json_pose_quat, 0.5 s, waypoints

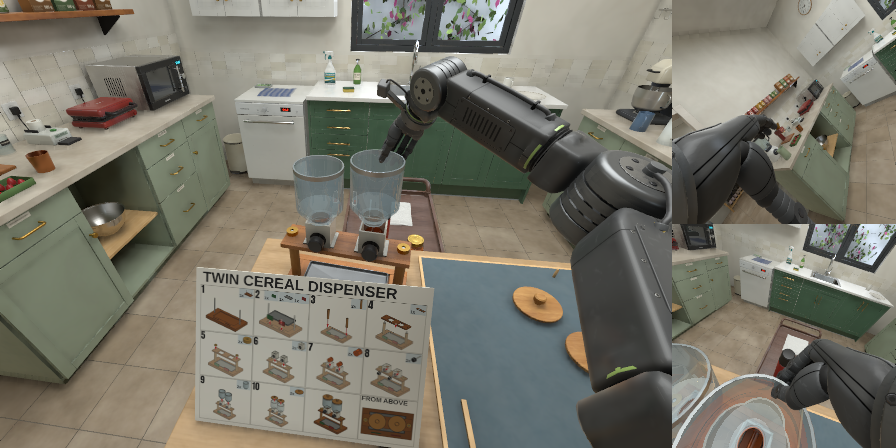R 672 -373 380, 15 39 -91, 80 -59 -12, 0, tips 13 33 104, 18 42 106, 4 42 105, -11 38 102, -24 40 92. L 575 329 451, 50 9 -86, -85 -15 -50, 81, tips 13 26 94, 17 -104 94, 3 -105 96, -10 -105 93, -25 -101 75. Base. Head -23 36. Camera 135 -34 656, 74 -31 -59, -39 -92 0
{"right": {"position": [0.672, -0.373, 0.380], "rotation": [0.147, -0.877, -0.429, -0.156], "gripper": 0.000, "thumb": [0.013, 0.033, 0.104], "index": [0.018, 0.042, 0.106], "middle": [0.004, 0.042, 0.105], "ring": [-0.011, 0.038, 0.102], "little": [-0.024, 0.040, 0.092]}, "left": {"position": [0.575, 0.329, 0.451], "rotation": [0.201, -0.739, 0.621, -0.167], "gripper": 0.081, "thumb": [0.013, 0.026, 0.094], "index": [0.017, -0.104, 0.094], "middle": [0.003, -0.105, 0.096], "ring": [-0.010, -0.105, 0.093], "little": [-0.025, -0.101, 0.075]}, "base": [0.000, 0.000, 0.000], "head": [-0.399, 0.629]}

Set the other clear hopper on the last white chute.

{"right": {"position": [0.670, -0.376, 0.378], "rotation": [0.156, -0.876, -0.428, -0.159], "thumb": [0.018, 0.064, 0.086], "index": [0.015, 0.021, 0.095], "middle": [0.004, 0.036, 0.101], "ring": [-0.009, 0.034, 0.100], "little": [-0.023, 0.040, 0.092]}, "left": {"middle": [0.003, -0.105, 0.095], "little": [-0.025, -0.100, 0.075]}}
